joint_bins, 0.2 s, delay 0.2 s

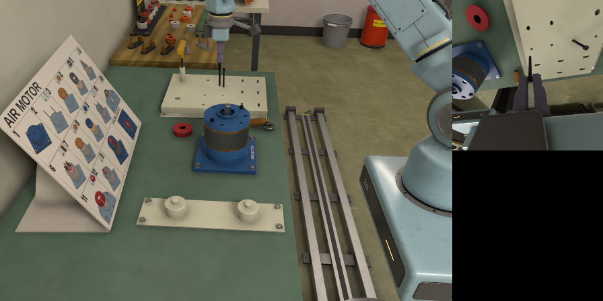R joints 49 47 15 77 -31 68 -52, 524 -400 153, 0 0 -100, 3 -100 0, 8. Torso joints 586. Base. Camera 463 624 574, 3 -81 -58, -100 -5 2

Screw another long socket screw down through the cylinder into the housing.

132 122 144 141 116 126 71 0 128 128 128 128
